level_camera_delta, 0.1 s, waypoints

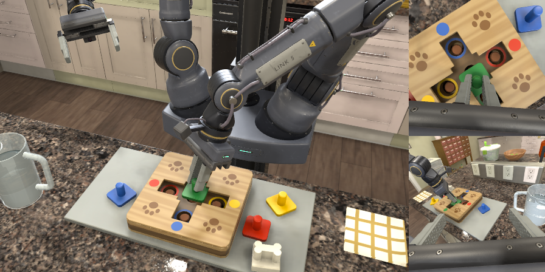R -277 406 831, 33 34 -88, -94 10 -32, 110. L -21 593 568, -28 94 -19, -54 0 84, 17. Camera 662, 0 63 78, 100 1 0

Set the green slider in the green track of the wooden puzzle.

R499500500500500500500 L511500533500500500483
